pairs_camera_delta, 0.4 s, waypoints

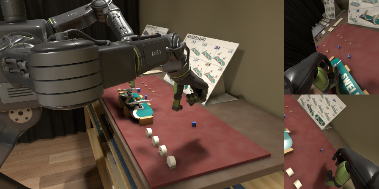R 132 43 700, 0 93 36, 77 -24 60, 22, tips 17 21 107, 17 72 108, 7 43 74, -10 40 66, -22 39 60. L -48 -32 999, 1 93 36, 23 35 -91, 6, tips 18 -32 106, 19 -61 109, 6 -45 63, -10 -43 56, -22 -42 51. Base. Camera 425, -1 -93 -36

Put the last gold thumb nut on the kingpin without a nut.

R: position x=+0 y=+0 z=+0 grip=+1 thumb thumb_x=+0 thumb_y=+0 thumb_z=+0 index index_x=+0 index_y=+0 index_z=+0 middle middle_x=+0 middle_y=+0 middle_z=-1 ring ring_x=+0 ring_y=+0 ring_z=+0 little little_x=+0 little_y=+0 little_z=+0 | L: position x=-7 y=+7 z=+7 grip=-6 thumb thumb_x=+0 thumb_y=-4 thumb_z=-2 index index_x=+0 index_y=+7 index_z=-3 middle middle_x=+0 middle_y=+1 middle_z=+0 ring ring_x=+0 ring_y=+0 ring_z=+0 little little_x=+1 little_y=+1 little_z=+1 | base forward=+0 left=+0 turn_left=+0.0
